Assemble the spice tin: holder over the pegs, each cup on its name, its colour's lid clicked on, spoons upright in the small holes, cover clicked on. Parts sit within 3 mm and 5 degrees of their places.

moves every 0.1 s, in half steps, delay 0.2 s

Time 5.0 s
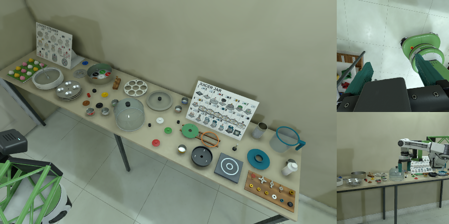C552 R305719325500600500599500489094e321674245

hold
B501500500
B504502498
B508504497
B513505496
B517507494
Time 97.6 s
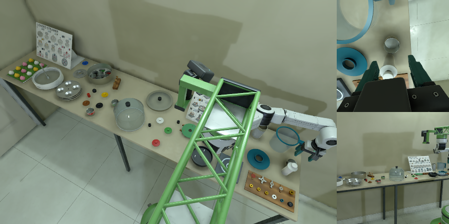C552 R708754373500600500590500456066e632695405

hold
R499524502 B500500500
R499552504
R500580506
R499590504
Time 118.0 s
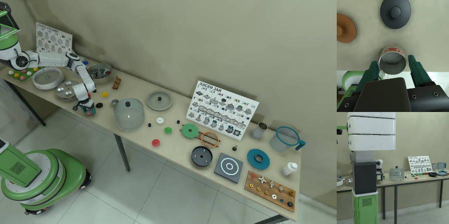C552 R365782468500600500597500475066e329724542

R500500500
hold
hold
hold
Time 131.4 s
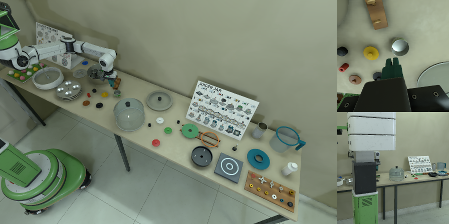C552 R403762517500600500599500487007e330701555

R510556504500490500540e503524487
R504540501501494498500e501514493
R501520498501496498500
hold
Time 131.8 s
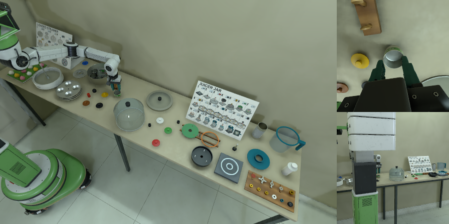C552 R408774519500600500600500496043e332707551

hold
hold
R500512500
R500526500
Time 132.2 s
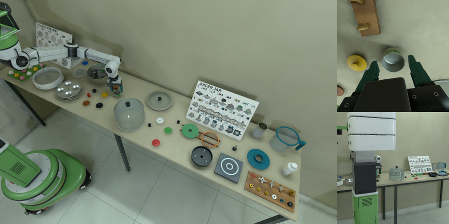C552 R408776519500600500600500497065e332708550

R500530500
R500524500
R498514499
hold
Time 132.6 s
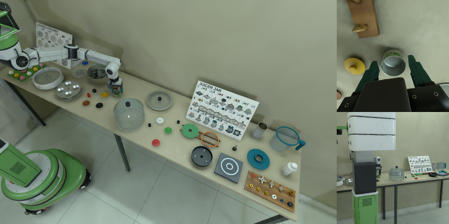C552 R408780519500600500600500497065e332710549

R499500502
R499500502500500500475
R500500500
hold
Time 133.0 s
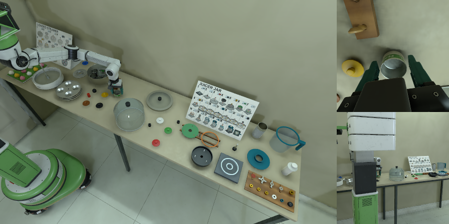C552 R408782519500600500600500497065e332711549

hold
hold
hold
hold
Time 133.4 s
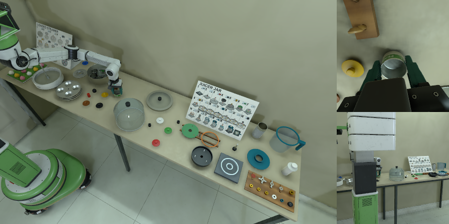C552 R408782519500600500600500497053e332711549

hold
R500474500
R499446502e501470514
R495418509e496456523
R487408518499498502500e490454526
R477416536e474460530
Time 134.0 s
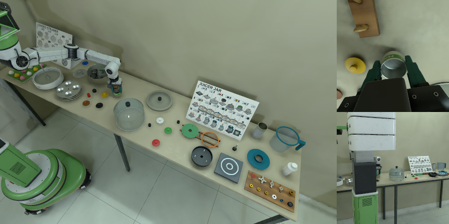C552 R408777519500600500600500497053e332708550

R465436555500498500500e458468532
R452460573500498500500e438478534
R443480586e426486533
R439494593500498500500e421492529
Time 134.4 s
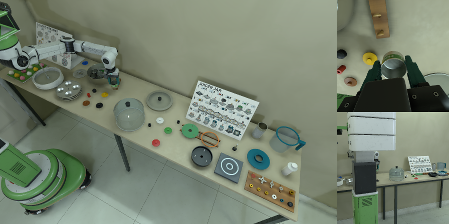C552 R403760526500600500600500498053e326700557

R438500595e424496523
R438500592500496500500e425494519
R438498595
R438498595502498501500
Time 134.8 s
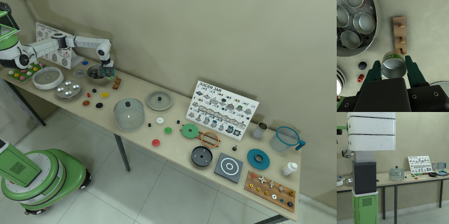C552 R391758545501600500600499500053e310698563

R438498595502498501500
R439500593e444488506
R439500593500498500500e448488505
R441504592500498500500e453492502
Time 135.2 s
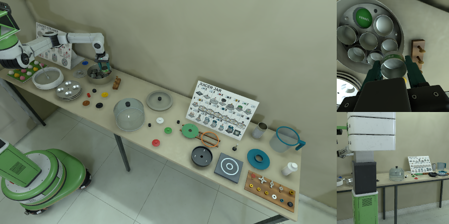C552 R379758563500600500600500501053e295697566

R445508584500498500500e460498500
R459514562e474502499
R474518539502498501500
R488512516
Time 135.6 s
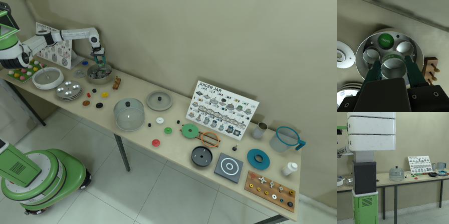C552 R365759585500600500600500503053e285695566

R495504506
hold
hold
hold
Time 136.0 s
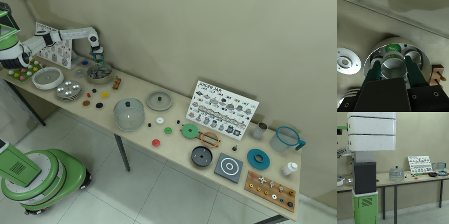C552 R362761590500600500600500504053e283696566

hold
hold
R503498500
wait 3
R500516497498500499500
R500536497
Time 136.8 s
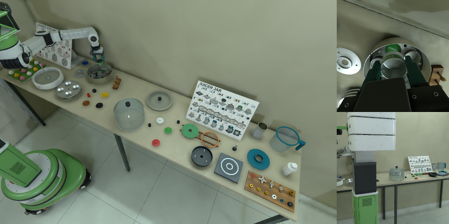C552 R362761590500600500600500504053e283696566

R498552499
R500556500
R500550500
R501534498e504512495
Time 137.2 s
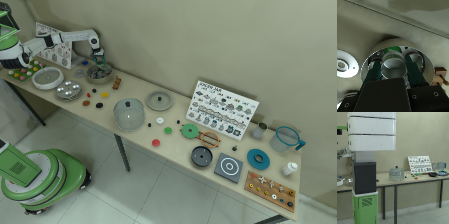C552 R362766590500600499600500504053e284700565

R500516497
R500504500
hold
hold
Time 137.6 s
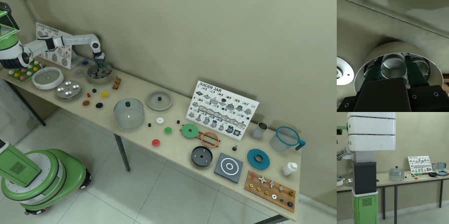C552 R362776590500600500600500504053e285703564

hold
R498502499
R497504500503498500500
R497510500
R498516499500500500500
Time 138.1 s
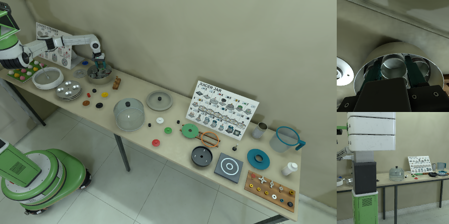C552 R362776590500600500600500504053e285704564

R501522498
R501524498
R500516500
hold
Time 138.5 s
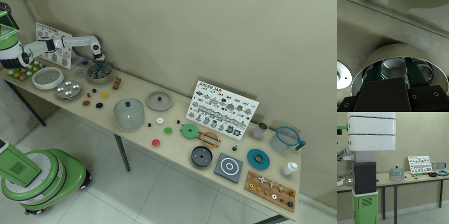C552 R362780590500600500600500504053e285706563

hold
R500500500500500500510
R500500500500500500506
hold
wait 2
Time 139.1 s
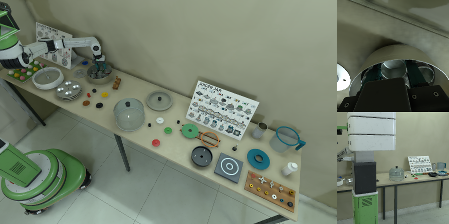C552 R362781590500600500600500504054e285707563

hold
hold
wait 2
R498476499
R498454499
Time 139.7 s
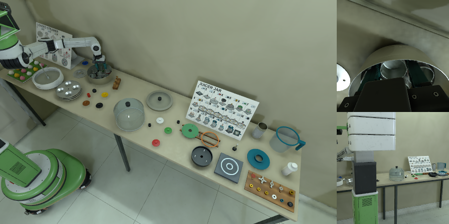C552 R362782590500600500600500504058e285707563

R500438500e492464512
R502440494500500500473
R506448478
R511462457
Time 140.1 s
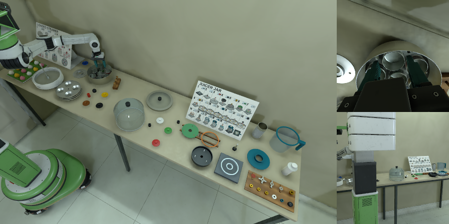C552 R362772590500600500600500504059e284703564

R520474432
R525484410e510500501
R527494399e516504500
R527498396
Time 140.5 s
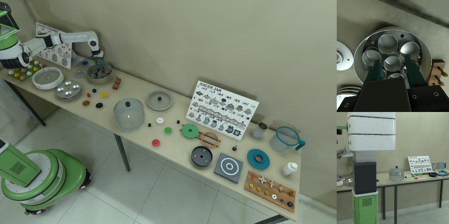C552 R365765579500600500600500504047e283700565

R527500396
R529500398
R529500398e544512496
R529500398e551510494
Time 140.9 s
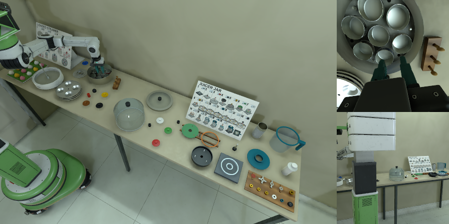C552 R370764557500600501600500505032e287702564

R527500399e553512491
R527504399e556518488
R525516405e557524484
R523530416e553530480
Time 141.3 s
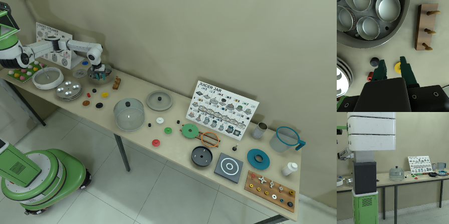C552 R376764535500600501600500504032e297704563

R517548438e538534478
R513562455e523536477
R507558477
R502544491
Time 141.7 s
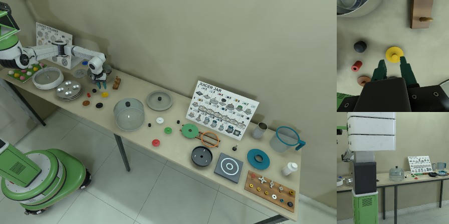C552 R381772519500600500600500504032e308710559

R500522497
hold
R500500500
hold
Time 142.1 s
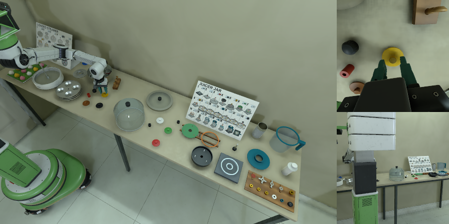C552 R381780517500600500600500504032e309715556

hold
R500512500
R500524500
R498528499
R498522499
R499514502
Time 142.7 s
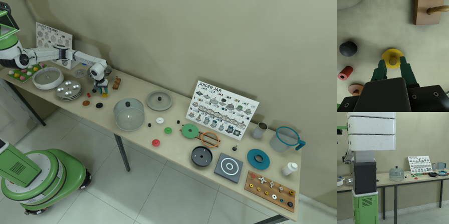C552 R381783517500600500600500504032e308717556

hold
hold
R501498498500500500475
hold
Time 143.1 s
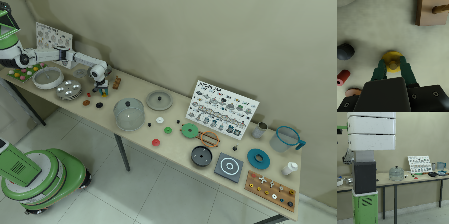C552 R381786518500600500600500504032e308718555

hold
hold
hold
hold
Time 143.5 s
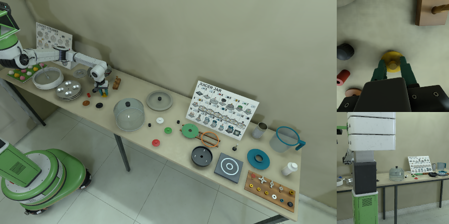C552 R381786517500600500600500504031e308718555

hold
hold
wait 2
R498474499e505484510
R499446502e505472515
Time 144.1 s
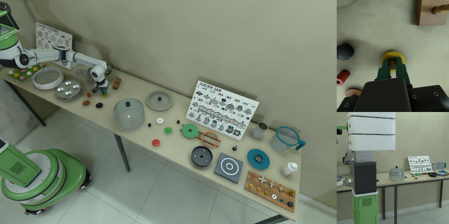C552 R381786517500600500600500504016e308718555

R499422510e504460520
R498410520499500502500
R496418541
R493436563
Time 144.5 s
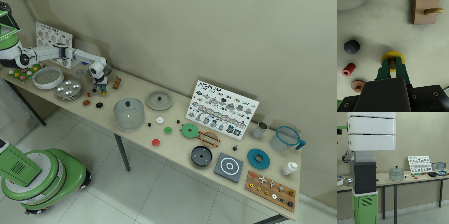C552 R381776518500600500600500504016e309713558

R491460586
R491480601e460468518
R490492608
R489498610
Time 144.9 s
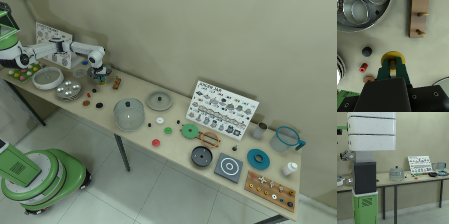C552 R380763528500600500600500504016e304705562

R490504608
R491508598
R492514573e489492504
R494518546
